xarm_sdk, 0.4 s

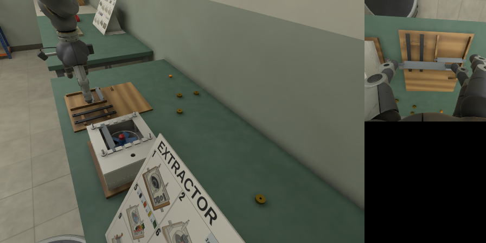R 442 353 120, 0 2 -100, 7 100 2, 135, tips 0 -81 176, 30 110 167, 0 77 178, -30 112 167. Base. Camera 344 -406 511, 48 62 -63, 81 -58 5
arm.set_servo_cartesian([442.2, 352.7, 120.0, 178.9, 0.2, 175.9])
arm.set_gripper_position(751)
arm.move_thumb(0.0, -81.3, 176.4)
arm.move_index(30.3, 110.1, 167.4)
arm.move_middle(0.0, 76.6, 178.4)
arm.move_ring(-30.3, 111.8, 166.8)
base.move(0.0, 0.0, 0.0)

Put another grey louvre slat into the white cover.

arm.set_servo_cartesian([448.9, 248.2, 126.3, 179.3, -0.1, 175.9])
arm.set_gripper_position(668)
arm.move_thumb(0.0, -78.6, 177.0)
arm.move_index(30.3, 110.3, 167.3)
arm.move_middle(0.0, 72.3, 179.2)
arm.move_ring(-30.3, 111.2, 167.2)
